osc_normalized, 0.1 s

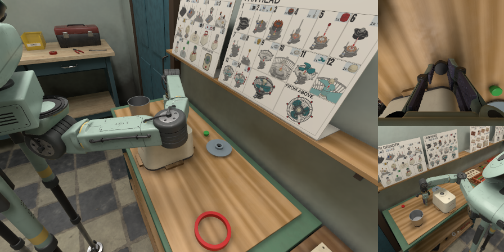R 690 158 54, 0 0 -100, 95 -31 0, 30. Base. Camera 365 -591 615, 40 71 -58, 88 -47 3

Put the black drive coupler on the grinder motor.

[-0.039, -0.042, 0.149, 0.013, -0.003, 0.211, 0.64, 0.000, 0.000, 0.000]
